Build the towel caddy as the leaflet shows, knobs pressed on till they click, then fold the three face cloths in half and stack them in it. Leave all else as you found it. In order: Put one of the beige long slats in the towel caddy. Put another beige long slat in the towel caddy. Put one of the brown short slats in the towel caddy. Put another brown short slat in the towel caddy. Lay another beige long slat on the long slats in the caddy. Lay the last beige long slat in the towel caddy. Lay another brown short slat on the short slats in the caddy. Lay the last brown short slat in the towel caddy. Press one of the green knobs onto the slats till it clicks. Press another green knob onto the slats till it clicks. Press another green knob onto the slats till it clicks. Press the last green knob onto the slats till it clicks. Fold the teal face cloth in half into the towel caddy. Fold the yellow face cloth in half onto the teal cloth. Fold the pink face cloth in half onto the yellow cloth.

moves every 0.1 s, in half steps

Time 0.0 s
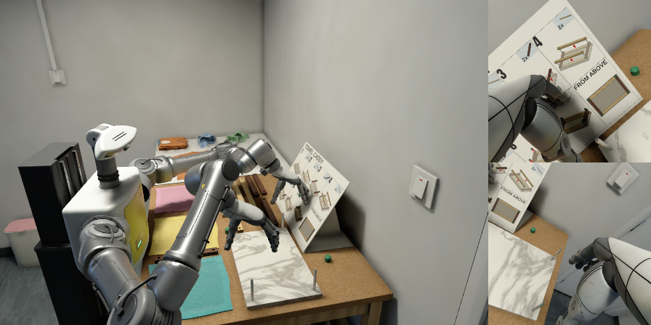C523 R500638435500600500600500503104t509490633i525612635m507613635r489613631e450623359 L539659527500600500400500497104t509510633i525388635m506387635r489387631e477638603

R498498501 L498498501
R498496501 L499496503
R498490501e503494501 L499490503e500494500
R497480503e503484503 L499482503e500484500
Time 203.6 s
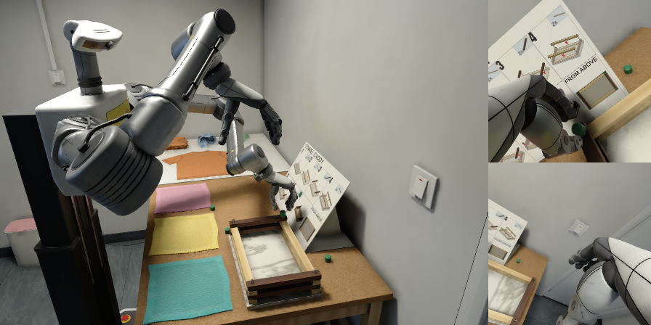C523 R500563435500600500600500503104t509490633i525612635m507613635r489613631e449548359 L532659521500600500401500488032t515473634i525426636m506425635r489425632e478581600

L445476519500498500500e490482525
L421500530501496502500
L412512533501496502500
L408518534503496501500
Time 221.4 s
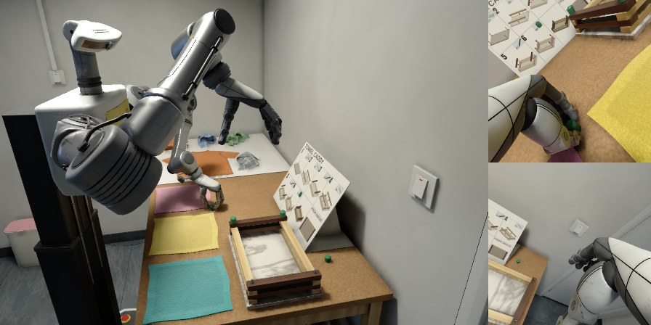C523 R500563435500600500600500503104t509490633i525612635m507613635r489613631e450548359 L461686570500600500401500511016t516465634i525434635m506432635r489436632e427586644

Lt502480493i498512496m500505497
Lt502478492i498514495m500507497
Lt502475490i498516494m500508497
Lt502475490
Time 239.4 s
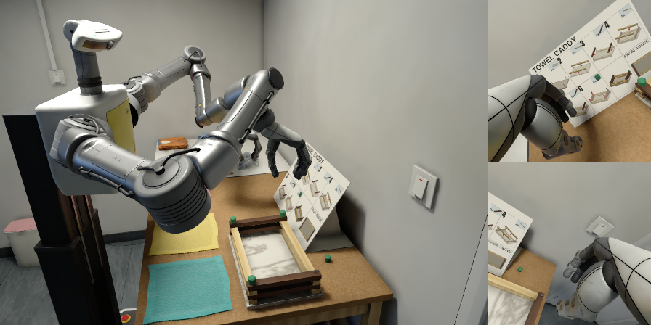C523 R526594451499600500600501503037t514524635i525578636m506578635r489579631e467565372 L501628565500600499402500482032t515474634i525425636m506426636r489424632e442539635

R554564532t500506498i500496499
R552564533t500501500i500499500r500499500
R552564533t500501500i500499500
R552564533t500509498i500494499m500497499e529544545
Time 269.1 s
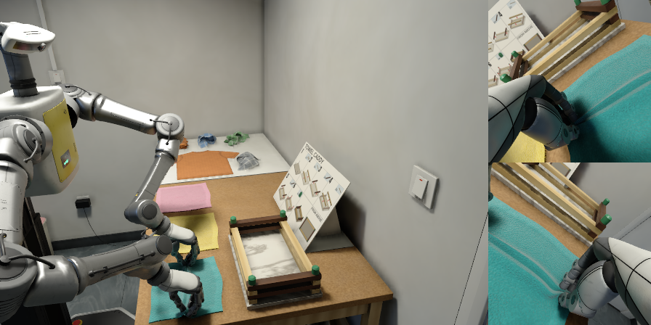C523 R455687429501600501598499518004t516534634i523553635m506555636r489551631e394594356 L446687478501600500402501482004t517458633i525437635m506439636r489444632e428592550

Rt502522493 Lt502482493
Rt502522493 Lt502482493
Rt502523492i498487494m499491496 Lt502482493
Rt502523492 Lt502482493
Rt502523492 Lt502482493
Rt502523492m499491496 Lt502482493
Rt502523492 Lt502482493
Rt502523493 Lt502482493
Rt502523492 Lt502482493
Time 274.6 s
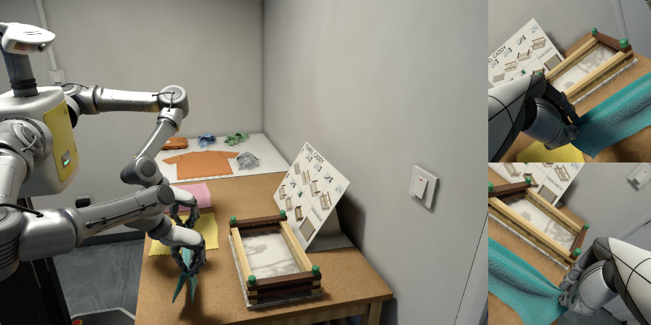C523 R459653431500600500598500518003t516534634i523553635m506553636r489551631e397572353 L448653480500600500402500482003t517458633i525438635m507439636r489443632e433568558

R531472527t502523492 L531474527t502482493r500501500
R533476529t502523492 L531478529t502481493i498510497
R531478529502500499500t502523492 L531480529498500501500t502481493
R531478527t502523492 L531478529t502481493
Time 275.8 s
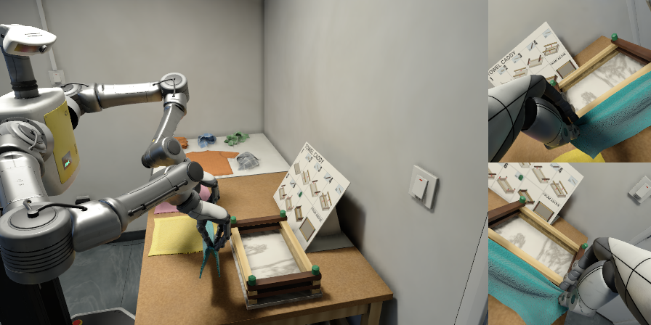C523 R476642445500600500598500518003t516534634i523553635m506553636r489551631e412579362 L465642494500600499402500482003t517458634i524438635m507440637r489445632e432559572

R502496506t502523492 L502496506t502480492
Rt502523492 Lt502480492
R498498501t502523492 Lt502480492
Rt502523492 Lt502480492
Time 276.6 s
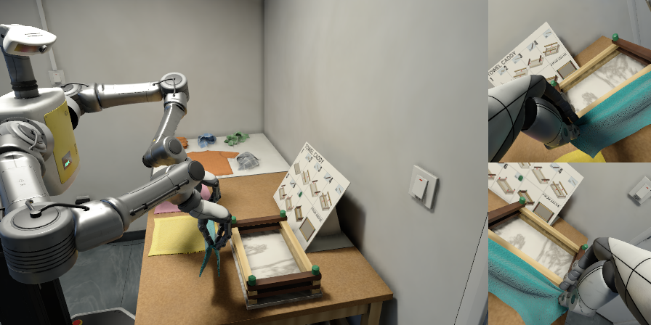C523 R476642445500600500598500518003t516534634i523553635m506553636r489551631e412579362 L465642494500600499402500482003t517458634i524438635m507440637r489445632e432559573

Rt502523492 Lt502480492
Rt502523492 Lt502480492
Rt502523492 Lt502480492
Rt502523492 Lt502480492
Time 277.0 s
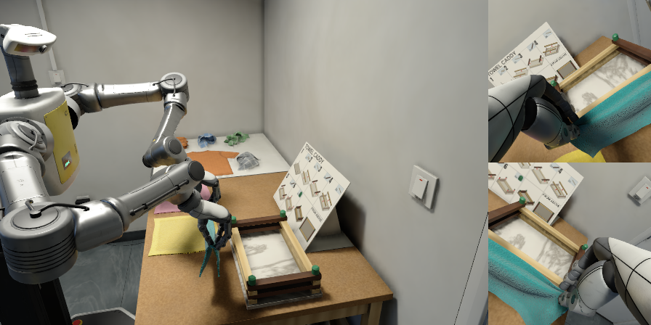C523 R476642445500600500598500518003t516534634i523553635m506553636r489551631e412579362 L465642494500600499402500482003t517458634i524438635m507440637r489445632e432559573

Rt502523492 Lt502480492
Rt502523492 Lt502480492
Rt502523492 Lt502480492
Rt502523492 Lt502480492
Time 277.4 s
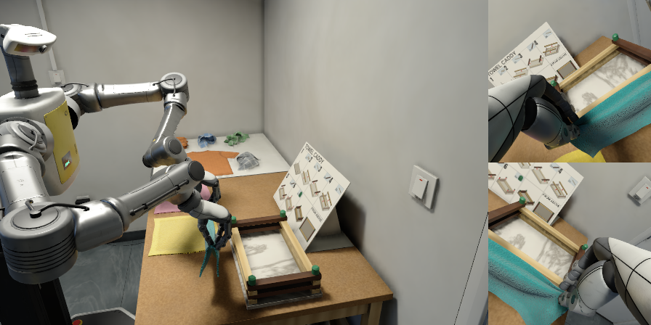C523 R476642445500600500598500518003t516534634i523553635m506553636r489551631e412579362 L465642494500600499402500482003t517458634i524438635m507440637r489445632e432559573

Rt502523492 Lt502480492
Rt502523492 Lt502480492
Rt502523492 Lt502480492
Rt502523492 Lt502480492
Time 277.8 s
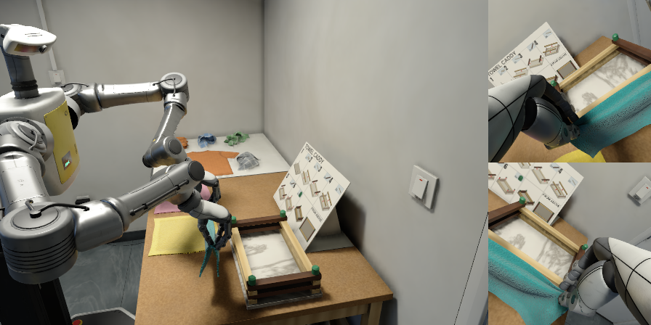C523 R476642445500600500598500518003t516534634i523553635m506553636r489551631e412579362 L465642494500600499402500482003t517458634i524438635m507440637r489445632e432559573

Rt502523492 Lt502480492
Rt502523492 Lt502480492
Rt502523492 Lt502480492
Rt502523492 Lt502480492
Rt502523492 Lt502480492
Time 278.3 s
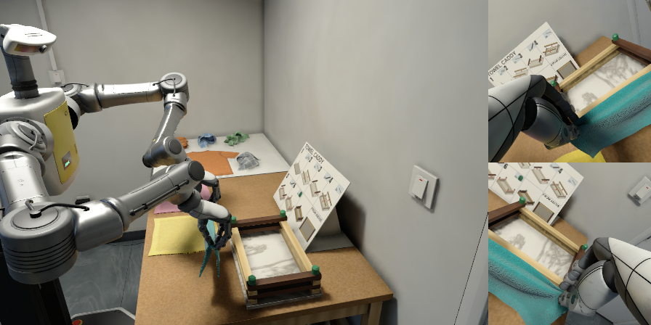C523 R476642445500600500598500518003t516534634i523553635m506553636r489551631e412579362 L465642494500600499402500482003t517458634i524438635m507440637r489445632e432559573

Rt502523492 Lt502480492
R499498503t502523492 L499498503t502480492
R505496502t502523492 L505498502t502480492
R512496504499500498500t502523492 L512496504t502480492
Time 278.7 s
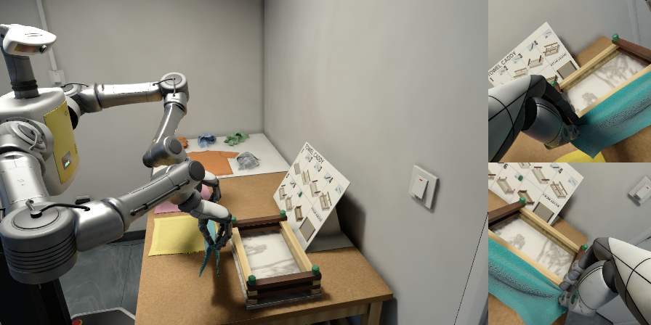C523 R477642445500600500598500518003t516534634i523553635m506553636r489551631e413579363 L466642494500600500402500482003t517458634i524438635m507440637r489445632e432559573

R517496507t502523492 L517496507t502480492
R522496507t502523492 L522496507501500497500t502480492
R528496507499500498500t502523492 L526496508t502480492
R530496506t502523492 L530496508501500497500t502480492
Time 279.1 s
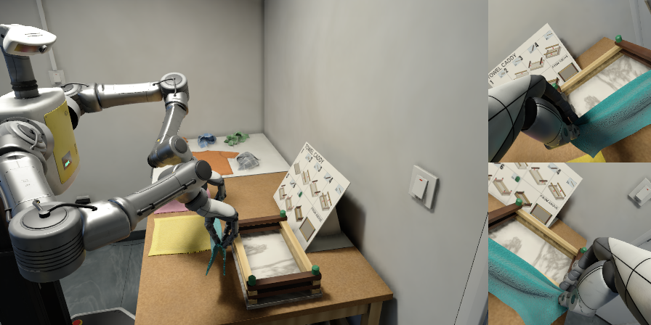C523 R482642446501600500598499518003t516534634i523553635m506553636r489551631e415581365 L471642495501600500402501482003t517458634i524438635m507440637r489445632e432559573

R534496507501500496500t502523492 L535496509501500496500t502480492
R539494509t502523492 L539494509t502480492e501498496
R544494510501500496500t502523492 L544494512501500496500t502480492e501498496
R548492511501500496500t502523492 L549494512t502480492e501498496
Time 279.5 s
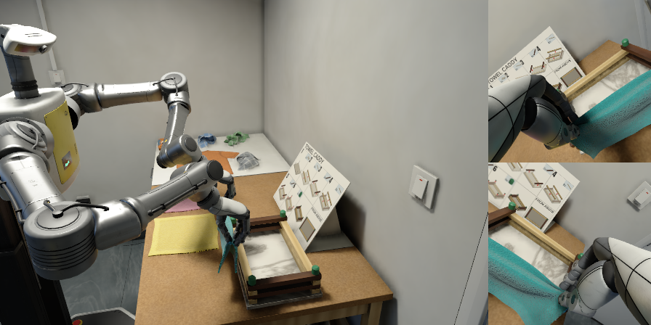C523 R490641448503600501598497518003t516534634i523553635m506553636r489551631e419582368 L479641496503600501402503482003t517458634i524438635m507440637r489445632e432558573

R553494513501500496500t502523492 L553494513501500496500t502480492
R558492514501500496500t502523492 L556492514501500496500t502480492
R560494513500500494500t502523492 L560494513500500494500t502480492
R562492512500500494500t502523492 L560494515500500494500t502480492
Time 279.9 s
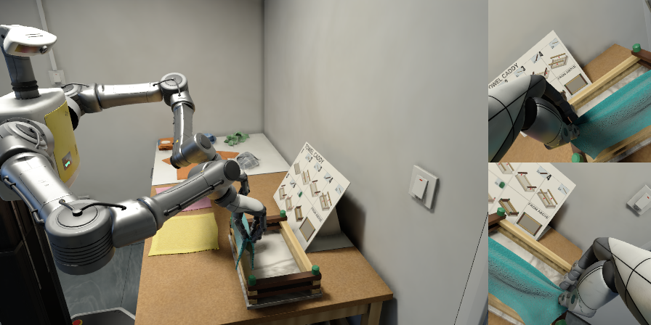C523 R503640450505600501598495519003t516534634i523553635m506553636r489551631e424585373 L492640499505600501402505482003t517458634i524438635m507440637r489445631e432559572

R560492513500500494500t502523492 L560494513500500494500t502480492e503506484
R556492514t502523492 L556494514t502480492
R551496512501500496500t502523492 L551494512502500495500t502480492
R548496511500500494500t502523492m500491495 L549496512t502480492
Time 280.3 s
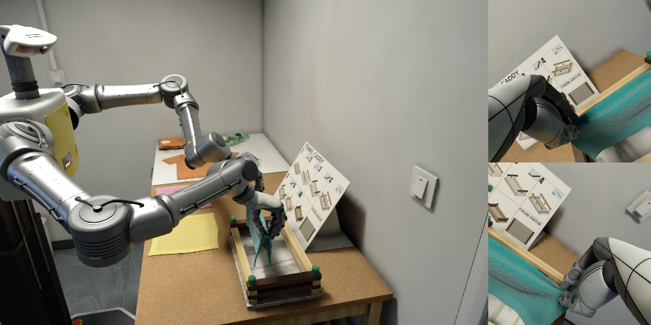C523 R515640452508600501598492519003t516534634i523553635m506553636r489551631e430586380 L504640501508600502402508482003t517458634i524438635m507439637r489445631e432560569

R546498511t502523492 L548498511501500496500t502480492
R546498511501500496500t502523492 L546500511500500494500t502480492m499511495
R546498511502500495500t502523492 L546500511t502480492
R548498509t502523492m498491496 L546500511501500496500t502481492
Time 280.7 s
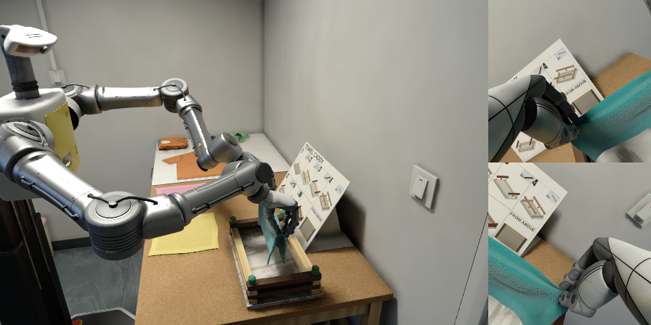C523 R526640454510599502598490519002t516535634i523553635m508553636r489551631e434588386 L515640503510599503402510482003t517458634i524438635m507439637r489445631e433563566

R548498511501500496500t502523492 L546500511501500496500t502481492e504516469
R546500511500500494500t502523492 L546500511500498494500t502481492e501518468
R546500511t502523492e522512543 L546498511t502481492e503522465
R546498511501502496500t502523492 L546500511501500496500t502481492e501528461
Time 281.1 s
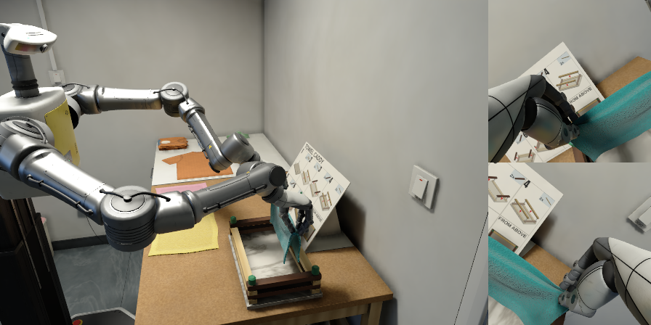C523 R535640456512599502597487519002t516534634i523553635m506553637r489551631e439588393 L524640505512599503403513481003t517458633i524438635m507439637r489445631e433566561

R546498511501500496500t502523492 L546502511501500496500t502481492e500530458
R539498509501500496500t502523492 L540498511501500496500t502481492
R521498505t502523492 L522498507t502481492
R503496503t502523492 L503496503t502481492
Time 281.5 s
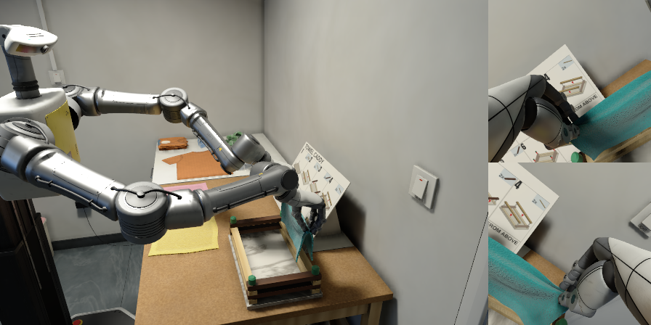C523 R545641458514599503597486519002t516534634i523553635m506553637r489551631e442589400 L534641507514599503403514482003t517458633i524438635m507439637r489445631e433570555

Rt502523492 Lt502481493
R494496502499500498500t502523492 Lt502481493
R496498501t502523492 L496498501499500498500t502481492
Rt502523492 Lt502481492
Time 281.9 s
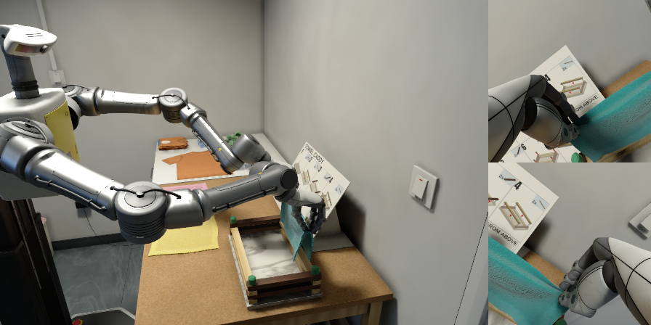C523 R545641458515599503597485519002t516534634i523553635m506553637r489551631e442589400 L534641507515599503403515482003t517458634i524438635m507439637r489445631e433570555

R498500501t502523492 Lt502481492
Rt502523492 Lt502481492
Rt502523492 Lt502481492
Rt502523492 L495496504t502481492
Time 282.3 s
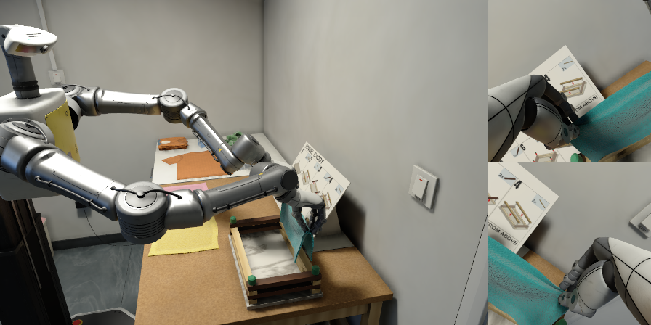C523 R545641458515599503597485519002t516534634i523553635m506553637r489551631e442590400 L534641506515599503403515482003t517458633i524438635m507439637r489445631e433570555

Rt502523492 Lt502481493
Rt502523492 Lt502481493
R505498502t502523492 L506498504t502481492
R521498505499500498500t502523492 L522500507t502481492
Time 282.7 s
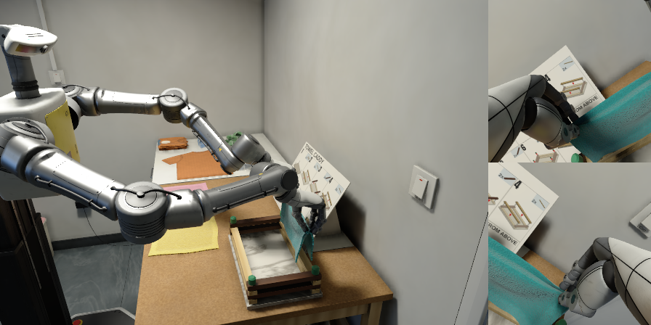C523 R545641458515599503597485519002t516534634i523553635m506553637r489551631e442590400 L535641507515599503403515482003t517458634i524438635m507439637r489445631e433570555

R532500508t502523492 L530502508501500497500t502481492
R533502510501500496500t502523492 L530504506501500496500t502481492
R526506508t502523492 L524508507t502481492
R517512507t502523492 L515514507t502481492
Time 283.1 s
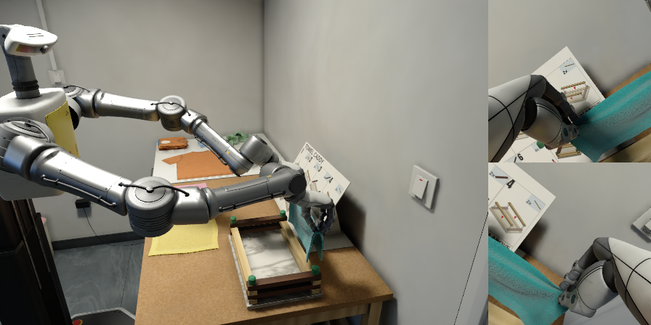C523 R552642459516599503597483519002t516534634i523553635m506553637r489551631e445590407 L542642508516599503403516482003t517458633i524438635m507439637r489445631e432576547

R508518504t502523492 L506518506t502481493
R501522504t502523492 L498522505501500497500t502481493
R496524501t502523492 L492524503t502481492
R492524501t502523492 L485524501t502481492
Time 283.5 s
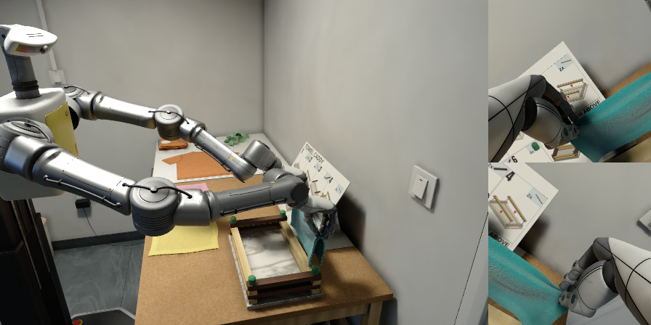C523 R554646460517599503597483519002t516534634i523553635m506553637r489551631e446592410 L544646508517599503403517482003t517457634i524438635m507439637r489445631e430582540

R487524500t502523492 L482524502t502481492
R485522499t502523492 L480522503t502481492
R483520500501500497500t502523492 L477520502t502481493
R480520498501500496500t502523492 L475518500499500498500t502481493
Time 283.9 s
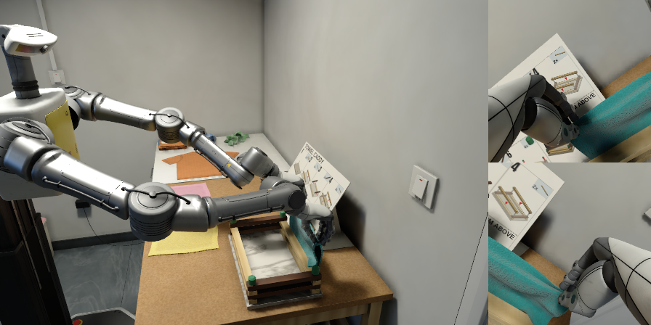C523 R552652459517598503597482519002t516534634i523553635m506553637r489551631e444595408 L542653508517598504403518482003t517457633i524438635m507439637r489445631e430585543

R476518498t502523492 L472518499501500496500t502481492e502502518
R474514499501500496500t502523492 L472516499501500496500t502481492
R473514497501500496500t502523492 L470514500501500496500t502481492
R471514497501500496500t502523492 L470514500501500496500t502481493
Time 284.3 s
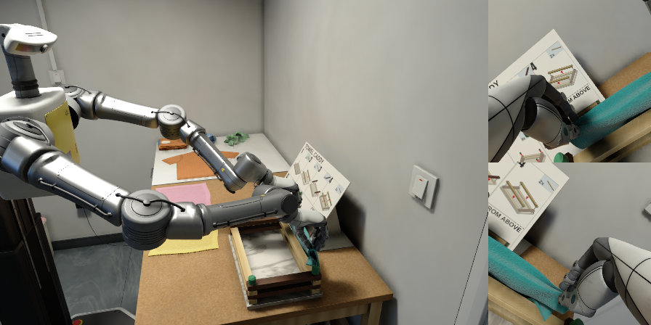C523 R548657458520598503596479518002t516535634i523553635m506553637r489551631e441597404 L537657507520598504404521482003t517457633i524438635m507439637r489445631e431584549

R471512497t502523492 L470514498t502481493
R471512497501500496500t502523492 L472512499501500496500t502481493
R471510497501500496500t502523492 L471512497t502481492
R471510495501500496500t502523492 L470510498501500496500t502481492
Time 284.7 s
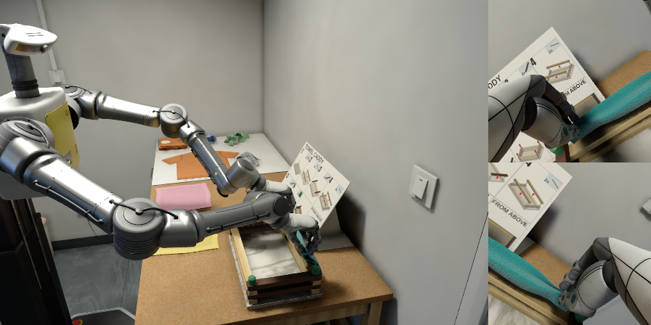C523 R543659458523597504596477518002t516535634i523553635m506553637r489551631e438599399 L533659506523597505404524482003t517457634i524438635m508439637r489445631e431584554

R471508495501500496500t502523492 L470510498501500496500t502481492
R469510496501500496500t502523492 L470510498501500496500t502481493e502508506
R471510497501500496500t502523492 L471510497501500496500t502481493e499504504
R471510495501500496500t502523492 L471508497501500496500t502481493
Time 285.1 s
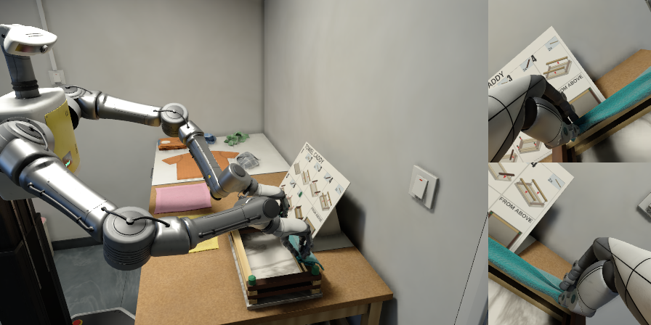C523 R537662456526596504595473518002t516535634i523553635m506553637r489551631e434602394 L527662505527596505405527482003t517457634i525437635m508439637r489445631e431584558

R471506497502500495500t502523492 L471508497501500496500t502481493r500501500
R473506497501500496500t502523492 L471508497501500496500t502481492
R478504497501500496500t502523492 L476506498501500496500t502481492
R480504498t502523492 L480504498t502481492
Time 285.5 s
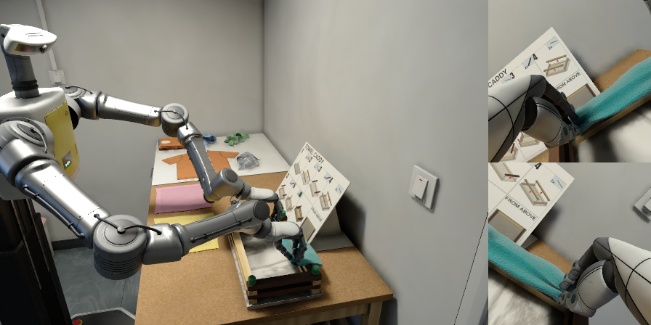C523 R533664455530595505594470518002t516535634i523553635m506553637r489551631e431604390 L522664504530595506406530482003t517457634i525437635m508439638r489445632e431586560

R485502501t502523492 L487502500t502481492
R492500501499500498500t502523492 Lt502481492
Rt502523492 Lt502481492
Rt502523492 Lt502481492
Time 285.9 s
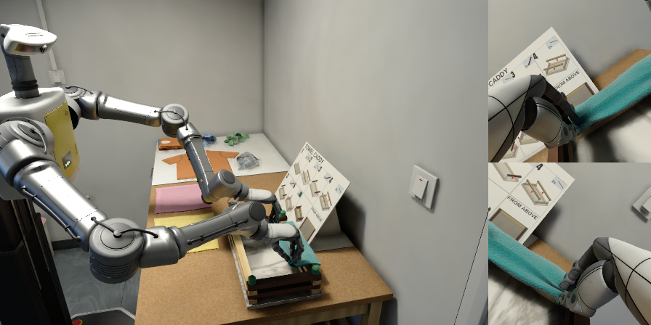C523 R531664455531595505593469518002t516535634i523553635m506553637r489551631e429605389 L520665504530595506406530482003t517457634i524437636m508439638r489445632e431586561

Rt502523492 Lt502481492
Rt502523492 Lt502481493i498512496
Rt502523492 Lt502481493
R496496501t502523492 Lt502481492
Rt502523492 Lt502481492m498512494r500501500
Rt502523492 Lt502480492
Rt502523492 Lt502480492
Rt502523492 Lt502480492
Rt502523492 L494498502t502480492m500512495
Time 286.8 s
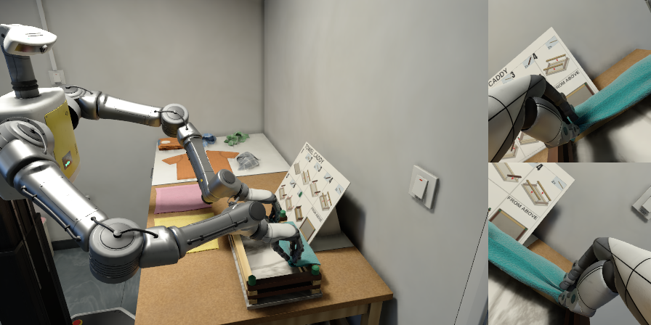C523 R531664455531595505593469518002t516535634i523553635m506553637r489551631e429605389 L520665504530595506406530482003t517457634i524437636m506439637r489446632e431586561

R492498501t502523492e497510503 L490500501t502480492
R485500501t502523492 L485502501t502480492
R478504499t502523492 L480502498t502480492
R475504496t502523492 L476504498t502480492
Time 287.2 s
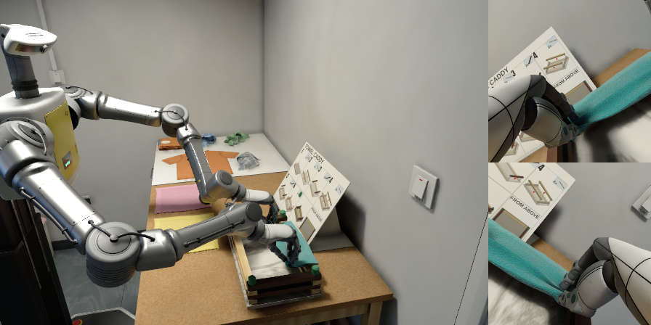C523 R528665455531595505593469518002t516535634i523553635m506553637r489551631e428606388 L518665504530595506406531482003t517457634i524438636m507439638r489446632e431586562

R475504496t502523492 L473506497499500498500t502480492
R473504497t502523492 L471508497t502480492e500504500
R473506497t502523492 L472506499t502480492
R473506495t502523492 L473506497t502480492m499512494
